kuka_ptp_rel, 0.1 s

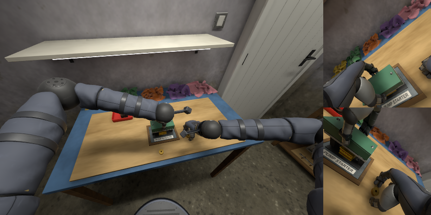R joints 83 54 -109 126 33 -61 81, 470 -167 27, 0 0 -100, 98 18 0, 36, tips 15 21 125, 23 73 125, 6 72 125, -10 40 66, -22 39 60. L joints 96 12 -107 107 55 -85 111, 503 -17 95, 0 0 -100, -98 -18 0, 53, tips 16 -11 124, 23 -79 125, 6 -79 125, -11 -42 56, -22 -42 51. Torso joints 650. Base. Head -2 43. Camera 133 -3 567, 73 -2 -69, -3 -100 0

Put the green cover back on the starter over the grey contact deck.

R: GRIP(30.4)
R: SET_thumb({thumb_x -0.2, thumb_y 4.6, thumb_z -0.2})
R: SET_index({index_x 0.0, index_y -3.1, index_z 0.0})
R: SET_middle({middle_x 0.0, middle_y -3.6, middle_z -0.1})
L: GRIP(38.1)
